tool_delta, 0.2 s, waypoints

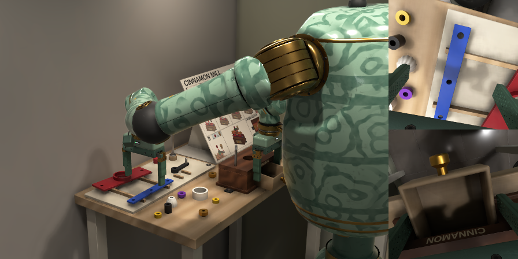R 218 652 1532, -1 100 0, -60 0 -80, 109. L -140 621 1421, 0 100 0, -82 0 57, 110. Base. Camera 697, 0 32 95, 100 0 0

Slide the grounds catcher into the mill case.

R502500499499500501500 L500500500 B500500500
